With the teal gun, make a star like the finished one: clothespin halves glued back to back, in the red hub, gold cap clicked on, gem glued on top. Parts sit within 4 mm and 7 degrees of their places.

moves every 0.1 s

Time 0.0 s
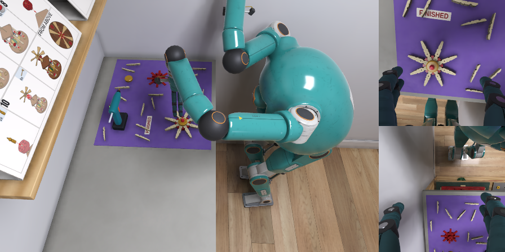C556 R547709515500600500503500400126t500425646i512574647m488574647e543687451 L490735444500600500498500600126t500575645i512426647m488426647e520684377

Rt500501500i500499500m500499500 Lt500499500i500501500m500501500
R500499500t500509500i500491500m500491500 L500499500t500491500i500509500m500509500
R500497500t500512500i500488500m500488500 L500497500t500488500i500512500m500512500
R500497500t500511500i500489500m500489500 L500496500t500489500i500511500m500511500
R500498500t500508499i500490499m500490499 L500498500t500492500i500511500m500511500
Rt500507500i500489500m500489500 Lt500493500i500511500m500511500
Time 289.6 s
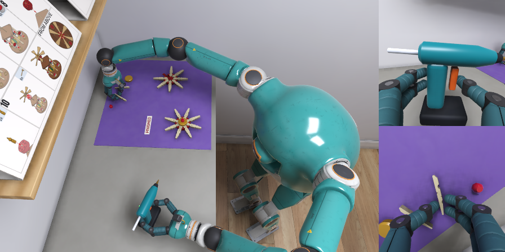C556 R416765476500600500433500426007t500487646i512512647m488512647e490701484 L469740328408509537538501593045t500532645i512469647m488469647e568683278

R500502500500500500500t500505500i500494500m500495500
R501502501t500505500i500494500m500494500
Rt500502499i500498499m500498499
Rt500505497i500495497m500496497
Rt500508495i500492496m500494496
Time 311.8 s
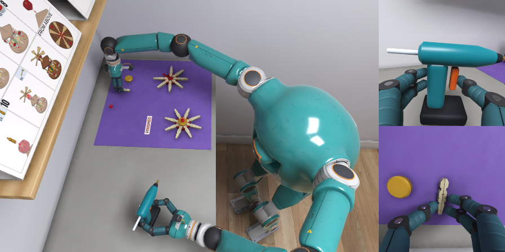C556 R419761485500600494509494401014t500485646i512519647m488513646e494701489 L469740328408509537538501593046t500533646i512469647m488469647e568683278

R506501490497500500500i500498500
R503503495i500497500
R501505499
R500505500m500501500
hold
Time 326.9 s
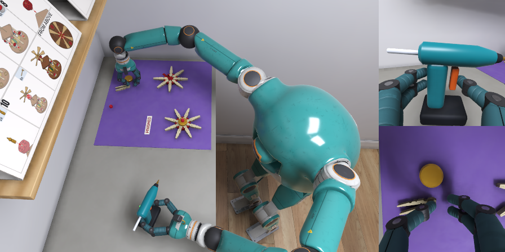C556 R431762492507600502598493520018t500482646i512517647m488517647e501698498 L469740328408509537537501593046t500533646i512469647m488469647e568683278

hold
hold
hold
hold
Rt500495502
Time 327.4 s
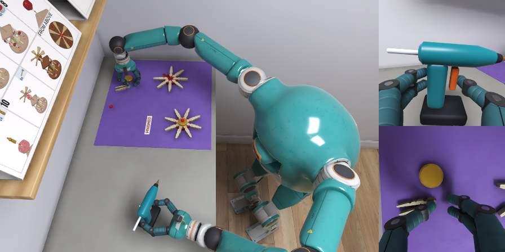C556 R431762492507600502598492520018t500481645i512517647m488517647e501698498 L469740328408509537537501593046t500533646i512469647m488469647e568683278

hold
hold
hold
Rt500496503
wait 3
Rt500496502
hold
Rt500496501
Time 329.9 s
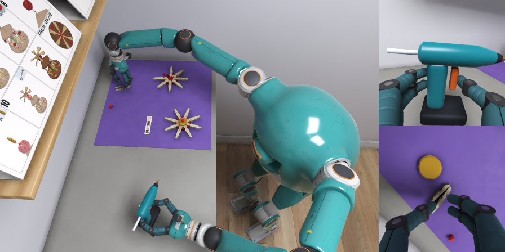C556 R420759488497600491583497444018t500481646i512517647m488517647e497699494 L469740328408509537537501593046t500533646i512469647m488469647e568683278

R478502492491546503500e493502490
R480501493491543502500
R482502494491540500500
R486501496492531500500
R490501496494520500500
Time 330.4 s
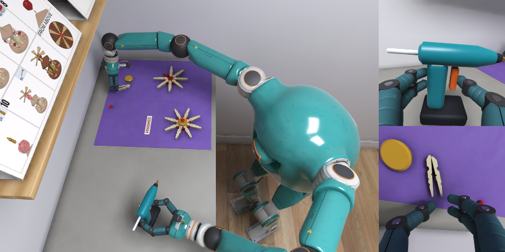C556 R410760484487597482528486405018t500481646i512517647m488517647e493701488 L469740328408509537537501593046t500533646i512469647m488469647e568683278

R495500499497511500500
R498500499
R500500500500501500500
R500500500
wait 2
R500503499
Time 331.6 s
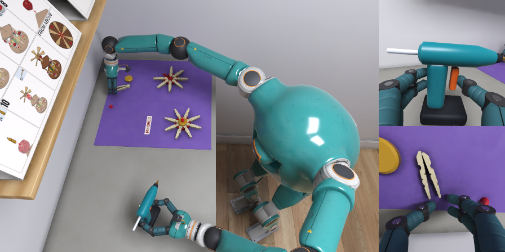C556 R409763483486597481521484404018t500481646i512517647m488517647e492703488 L469740328408509537537501593046t500533646i512469647m488469647e568683278

R505500502
R505500502
R505500502
R507500502
R508500502
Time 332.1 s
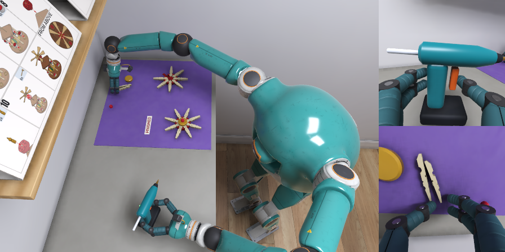C556 R412764484486597481521484404018t500482646i512517647m488517647e496702492 L469740328408509537538501593046t500533646i512469647m488469647e568683278

R508500502
R508500501
R508500502
R507500502
R507500502
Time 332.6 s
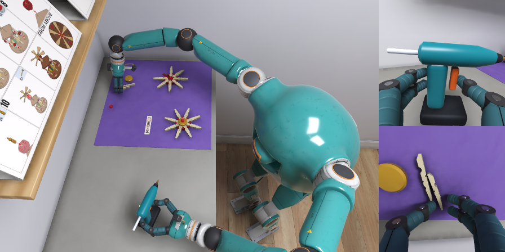C556 R416764485486597481521484404018t500482646i512517647m488517647e500700497 L469740328408509537538501593046t500533646i512469647m488469647e568683278

R504498501
R500495500t500501500i500499500m500499500
R498492499501499499500t500503499i500498499
R498489500503498498500t500506498i500495499m500496499
R499488500507496495500t500502499i500498499m500499499
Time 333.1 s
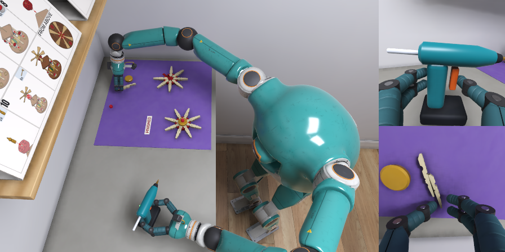C556 R417760485487598483522486404014t500484645i512515646m488516646e499699497 L469740328408509537537501593046t500533646i512469647m488469647e568683278

R500489500512494492500t500504499i500497499m500497499
R499492499512494491500t500500501i500499500m500499500
R499494499509495493500t500503499i500498499m500497499
R500497500506497496500t500505498i500496499m500496499
Rt500498501i500502501m500501501
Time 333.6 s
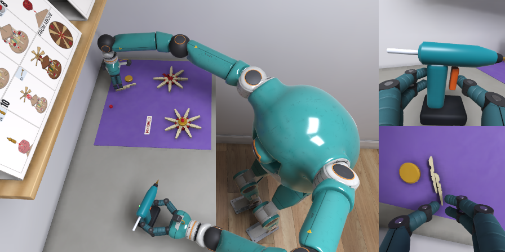C556 R417756486499600498530499405008t500487644i512513645m488513645e492699486 L469740328408509537537501593046t500533646i512469647m488469647e568683278

hold
hold
R500501499t500497501m500502501
R500507499t500496500i500503500m500503500
R501513499500501500500t500497500m500503500
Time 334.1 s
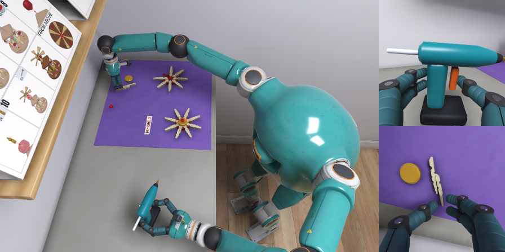C556 R417758486500600500531500405013t500484646i512515647m488515647e492699486 L469740328408509537538501593046t500533646i512469647m488469647e568683278

R500515500
R500513500500501500500t500505500i500496500m500495500
R500511500t500505500m500495500
R500509500t500505500m500495500
Rt500505500i500495500m500495500
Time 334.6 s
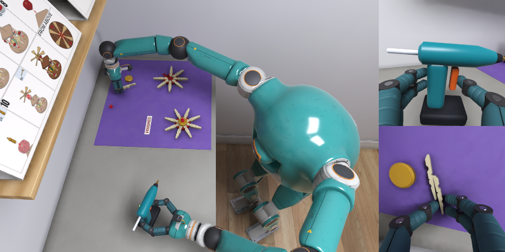C556 R417764486500600500529500404008t500487646i512513646m488512647e492702486 L469740328408509537537501593046t500533646i512469647m488469647e568683278

R500502499t500505500i500495500m500495500
Rt500505500i500495500m500495500
Rt500501500i500495500m500495500
Rt500504498i500498499m500498499
Rt500507497i500496498m500496498
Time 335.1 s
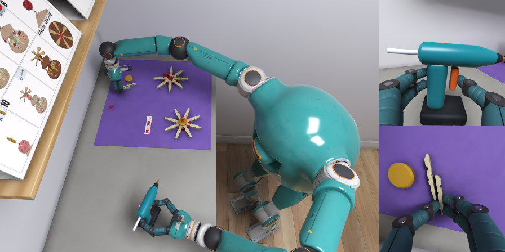C556 R417764485500600500529500404003t500488646i512509647m488508647e492702486 L469740328408509537537501593046t500533646i512469647m488469647e568683278

Rt500510495i500496497m500495497
Rt500509496
R500500500i500494498
R500496500
R500492500
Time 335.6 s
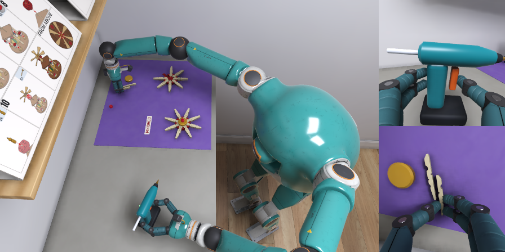C556 R417764485500600500529500404001t500490645i512509647m488508646e492702486 L469740328408509537537501593046t500533646i512469647m488469647e568683278

R501490500
R501490500
R500493501
hold
R500500500
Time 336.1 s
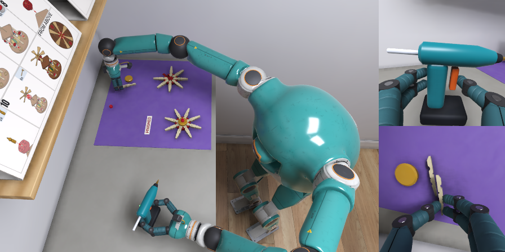C556 R417760485500600500529500404001t500490645i512509647m488508646e492701486 L469740328408509537537501593046t500533646i512469647m488469647e568683278

hold
R501498499
R503490496
R507480489500497500500
R515477475500485501500
R523479462500473501500
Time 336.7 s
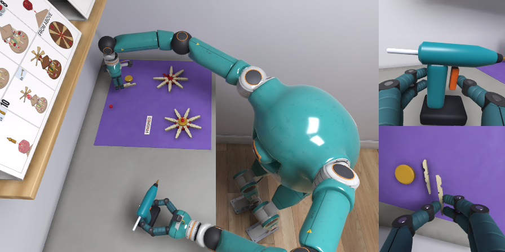C556 R420754480499600500538500408001t500490645i512509647m488508646e495697490 L469740328408509537538501593046t500533646i512469647m488469647e568683278

R528481454500469500500
R530483449499471500500e511487510
R531484447499475500500
R532485447500477500500
R533487447500471500500
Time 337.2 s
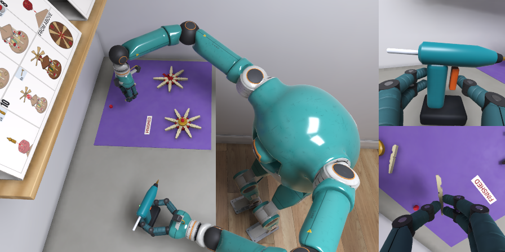C556 R437744453498600500579501438001t500490645i512509647m488508646e501691496 L469740328408509537538501593046t500533646i512469647m488469647e568683278

R532488447500463500500
R532489447500458500500
R533489446500457500500e491493485
R533489446501459500500e488495481
R532489446501461501500e486496477
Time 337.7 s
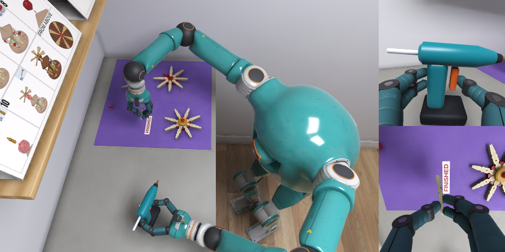C556 R456738425497600499600503508001t500490645i512509647m488508646e497688489 L469740328408509537537501593046t500533646i512469647m488469647e568683278

R533490446500463501500e485495473
R533490446500464501500
R533490446501465501500
R533491446501466500500
R533491446501466500500
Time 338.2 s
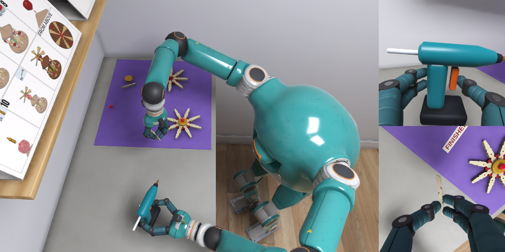C556 R472733400496600499577504564001t500490645i512509647m488508646e488686471 L469740328408509537538501593046t500533646i512469647m488469647e568683278

R533491447501465501500e490492453
R531491448501463502500
R527491450501464501500t500508497i500493497
R515494452501476500500
R502496453
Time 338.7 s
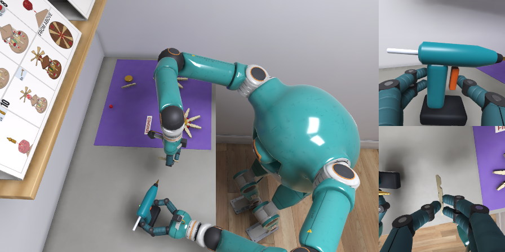C556 R489729372496600498522502598001t500490645i512509647m488508647e485683444 L469740328408509537537501593046t500533646i512469647m488469647e568683278

R494498461
R492499471
R492500481499500501500
R494500487
R496500493
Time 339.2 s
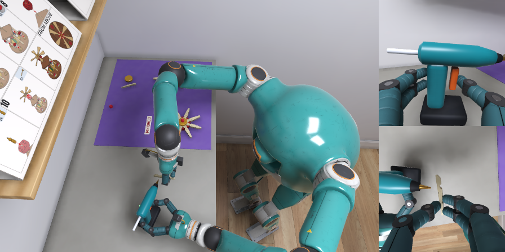C556 R486728355496600498519503598001t500490646i512509647m488508647e487684429 L469740328408509537537501593046t500533646i512469647m488469647e568683278

R499500497
R500500500
hold
Lt500494499i500505499m500506498
Lt500490498i500508498m500509498
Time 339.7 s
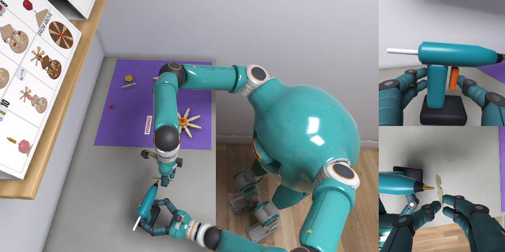C556 R485728354496600498519503598001t500490645i512509647m488508647e487684429 L469740328408509537538501593046t500533646i512469647m488469647e568683278

Lt500488498i500509498m500510498
Lm500509498
hold
hold
Lt500491498
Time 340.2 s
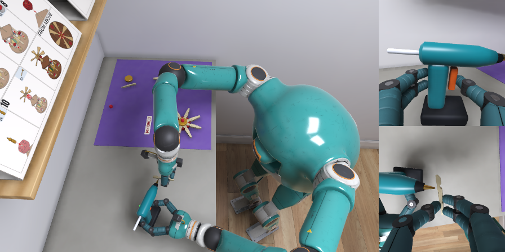C556 R485728354496600498519503598001t500490645i512509647m488508647e487684429 L469740328408509537537501593042t500530646i512471646m488471646e568683278

Lt500493498i500506499m500506499
Lt500494499i500505499
Lt500495499i500504499m500505499
hold
Lm500504499
Lt500494499i500504500
hold
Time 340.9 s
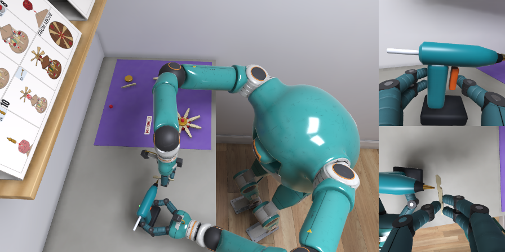C556 R485728354496600498519503598001t500490646i512509647m488508647e487684429 L469740328408509537537501593045t500532646i512470647m488470647e568683278

Lt500495499
hold
Li500504499
hold
hold
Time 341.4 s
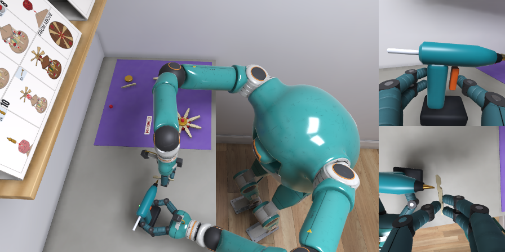C556 R485728354496600498519503598001t500490645i512509647m488508647e487684429 L469740328408509537537501593045t500533646i512470647m488469647e568683278

R504500511
R508500523
R507501534500501500500
R502502540500504500500
R492505545499516500500
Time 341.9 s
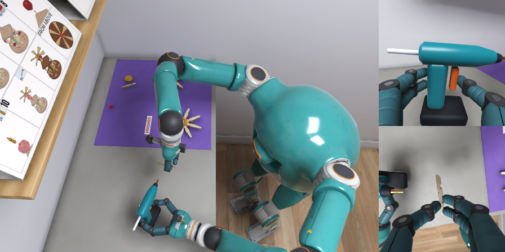C556 R487729369495600498524504597001t500490646i512509647m488508647e485684442 L469740328408509537538501593045t500533646i512470647m488469647e568683278

R483506547498529500500e502500548
R477507549497534501500e506500551
R474508552497534501500e509503552
R473509554497533501500e512505550
R474508554497533501500e516503549 Lm500504499
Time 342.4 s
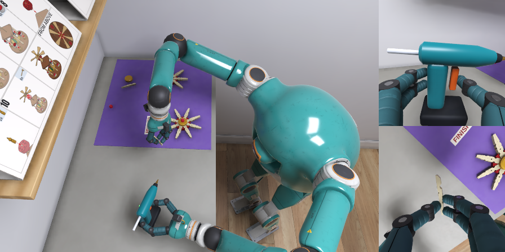C556 R473733397491600496576509564001t500490646i512509647m488508647e488685470 L469740328408509537538501593046t500533646i512470647m488469647e568683278

R474508553497533501500
R473508553496534501500
R474510554496535501500
R474509554495535501500
R474508554495537501500
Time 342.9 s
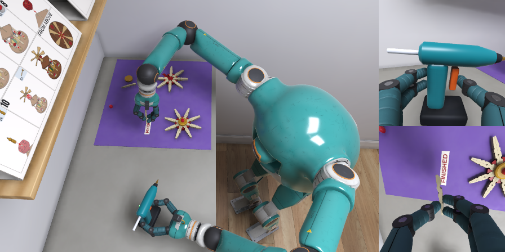C556 R460737422488599495599513511001t500490646i512509647m488508647e499688492 L469740328408509537538501593046t500533646i512470647m488469646e568683278

R474509554494539501500
R474510553493541501500
R474510553493540501500
R474510554494533501500
R474511553496525501500
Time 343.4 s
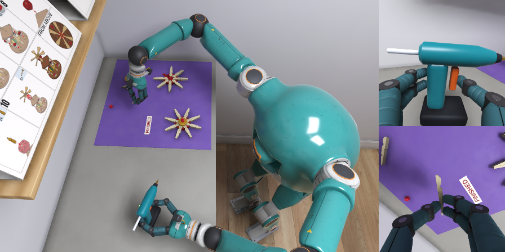C556 R445742451483598494581511442001t500490646i512509647m488508647e510689505 L469740328408509537538501593046t500533646i512470647m488469646e568683278

R474513553496522501500
R475514552496522501500
R476516551495525501500
R477517548494527501500
R481517540495525501500
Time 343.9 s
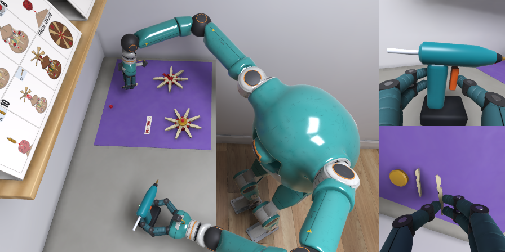C556 R431751478480598494547504412001t500490646i512509647m488508647e513690508 L469740328408509537538501593046t500533646i512470647m488469646e568683278

R485517530496520500500
R491516518498511500500
R496514509
R499509503500500501500
hold
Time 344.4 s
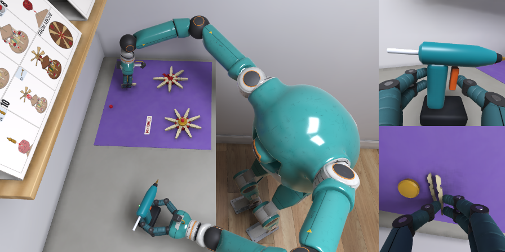C556 R426758487478597494529500404001t500490646i512509647m488508647e511692507 L469740328408509537537501593046t500533646i512470647m488469646e568683278

hold
hold
hold
R500505502502501500500
R499509505503501500500
R499508506
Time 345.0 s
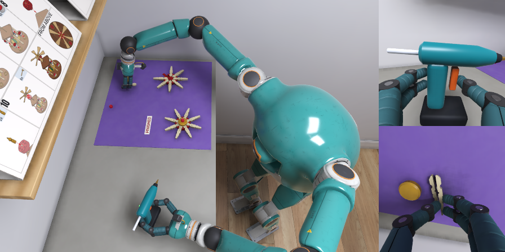C556 R426761489478598497529503404001t500490646i512509647m488508647e511693507 L469740328408509537537501593046t500533646i512470647m488469646e568683278

R499503505t500506498i500494498m500496499
R499500503t500502499i500498499m500499499
Rt500499500i500501500m500501500
R500500500t500498500i500502500m500502500
Rt500497500i500504500m500503500
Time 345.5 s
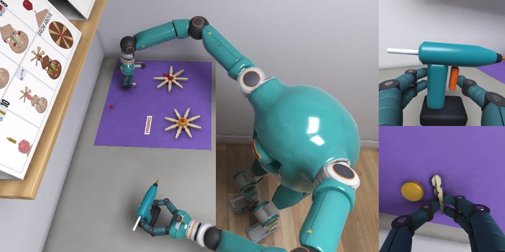C556 R425761490478598497529503404005t500488646i512511647m488510647e511693507 L469740328408509537537501593046t500533646i512470647m488469646e568683278

Rt500496500i500504500m500504500
Rt500492500i500508500m500509500
hold
hold
hold
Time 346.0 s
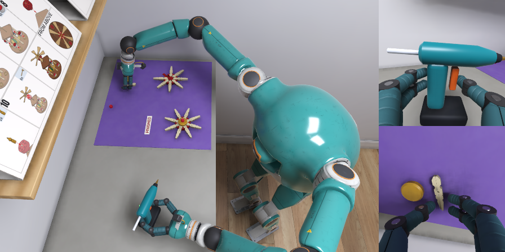C556 R425761490478598497529503404021t500480646i512519647m488519647e511693507 L469740328408509537537501593046t500533646i512470647m488469646e568683278

hold
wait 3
R500502501502497492500t500503499i500498499m500498499
R500505502503494484500t500507498i500495499m500495499
R499508500503494483500t500503499i500498499m500498499
R500509500503495487500t500504498i500497499m500497499
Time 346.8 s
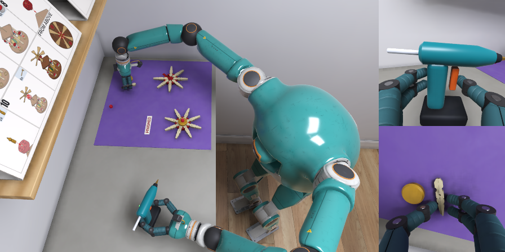C556 R425763490495600499535501406014t500484645i512516646m488516646e502697500 L469740328408509537537501593046t500533646i512470647m488469646e568683278

R501506501502497492500t500498501i500501501m500501501
R501503501i500498501m500498501
R500502500500500500500i500497501m500497501
Ri500495500m500496500
Rt500499500i500495500m500495500
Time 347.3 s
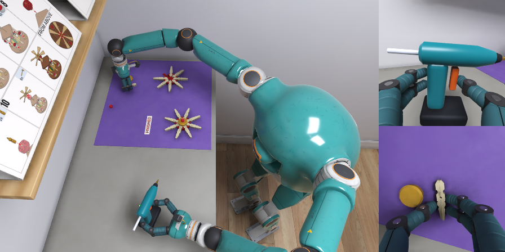C556 R426765490502600500538500408014t500483645i512514647m488514647e499699496 L469740328408509537537501593046t500533646i512470647m488469646e568683278

Ri500495500m500495500
Ri500495500m500495500
Ri500494500m500495500
Ri500494500m500494500
Ri500500499m500494499
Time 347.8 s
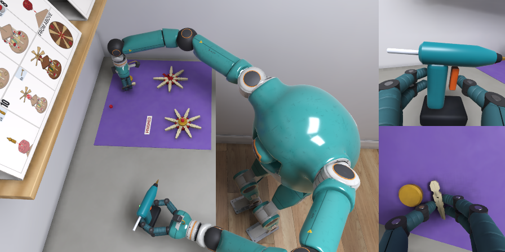C556 R426764490502600500538499408011t500481646i512508648m488512647e499699496 L469740328408509537537501593046t500533646i512470647m488469646e568683278

Rm500493499
Rt500502500i500496499m500497499
Rt500506498i500492498m500495498
Rt500509497i500490497m500493497
Ri500492497
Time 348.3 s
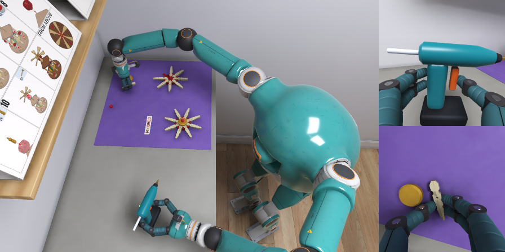C556 R426765490502600500538499408009t500482645i512507647m488510647e499699496 L469740328408509537538501593046t500533646i512470647m488469646e568683278

hold
hold
hold
hold
hold
hold
hold
hold
hold
hold
Rm500494498
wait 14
Rt500508497
hold
hold
hold
hold
hold
hold
hold
hold
hold
hold
hold
Rm500495498
hold
hold
hold
hold
hold
hold
hold
hold
hold
hold
hold
hold
Rt500508497
hold
hold
hold
hold
hold
hold
R500501500t500504499i500496499m500497500
R500498499500500500500t500499500i500499500m500499500
R500492498497500499500t500499500i500502500m500502500
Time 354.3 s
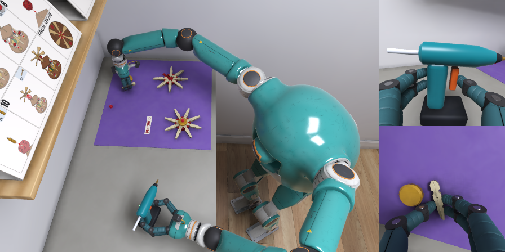C556 R426764490502600500538499408011t500481646i512508648m488510647e499699496 L469740328408509537538501593046t500533646i512470647m488469646e568683278

R500486496494500498500t500498500i500503500m500503500
R499489491494500498500t500497500i500504500m500505500
R498496486495500498500
R498501489t500499500i500508500m500505500
R499503496t500502499i500507499
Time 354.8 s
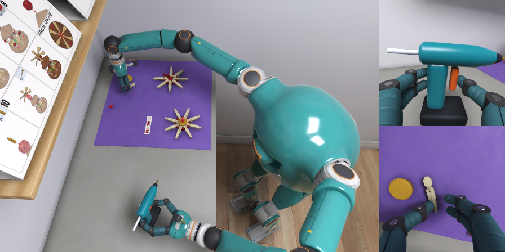C556 R425761485506600492538490408019t500478646i512514647m488515647e497700494 L469740328408509537537501593046t500533646i512470647m488469646e568683278

R500504500t500504500
R501504500t500503500
Ri500501500m500501499
R500501501
hold
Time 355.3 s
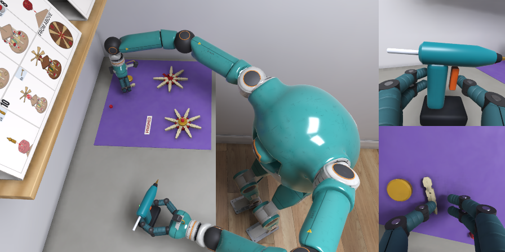C556 R425762485505600492538490408019t500482645i512518647m488517646e497700494 L469740328408509537537501593046t500533646i512470647m488469646e568683278

hold
R500497500
R500494499
R500495497
R499499495
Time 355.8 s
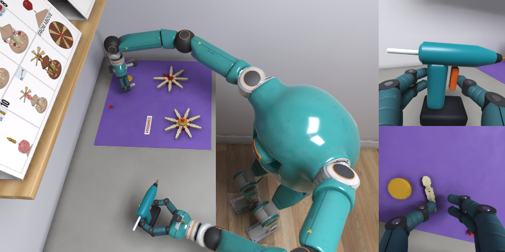C556 R425760484505600492538490408019t500481645i512518647m488518646e497700494 L469740328408509537537501593046t500533646i512470647m488469646e568683278

R499502496
R500503499
R500504500
R500504500
hold
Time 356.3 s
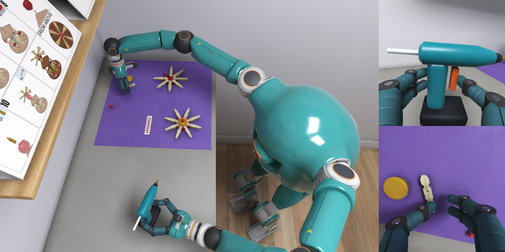C556 R425762483505600492538490408018t500482645i512518647m488518646e497700493 L469740328408509537538501593046t500533646i512470647m488469646e568683278

hold
hold
hold
R500500501t500498501
R500499501
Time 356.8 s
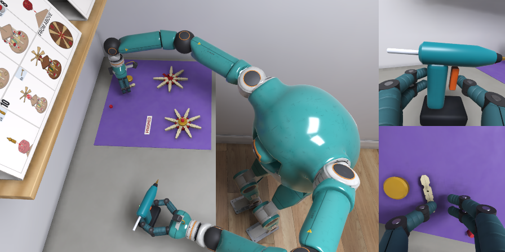C556 R425761483505600492538491408018t500482645i512518647m488518646e497700493 L469740328408509537537501593046t500533646i512470647m488469646e568683278

R500498500
R501498501t500498501
R501496503501498501500t500499500
R501495507503495502500t500500499
R500497511505492504500t500501499
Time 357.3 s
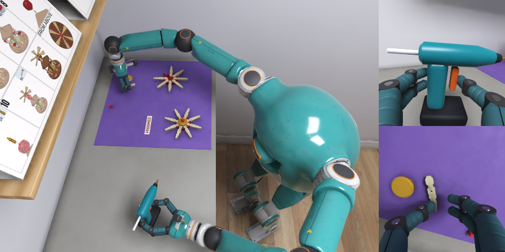C556 R425760485504600495543494410020t500481645i512518647m488518646e497699494 L469740328408509537538501593046t500533646i512470647m488469646e568683278

R500500513506490504500t500501500
R501501509504493503500
hold
hold
hold
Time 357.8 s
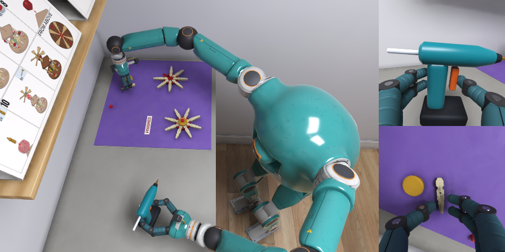C556 R425760488500600500550500413019t500481646i512518647m488518646e500698497 L469740328408509537537501593046t500533646i512470647m488469646e568683278

R500505501t500498500i500501500m500501500
R500509502
R500511502501501499500
R499510501i500501500
R499507500500500500500
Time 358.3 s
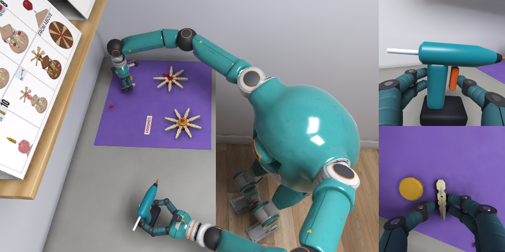C556 R425765489501600500549500413022t500480646i512519647m488518646e499699496 L469740328408509537537501593046t500533646i512470647m488469646e568683278

R500504500
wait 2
Rt500505500i500496500m500497500
Rm500496500
Rt500506500i500495500m500496500
R500503500t500506500i500495500m500496500
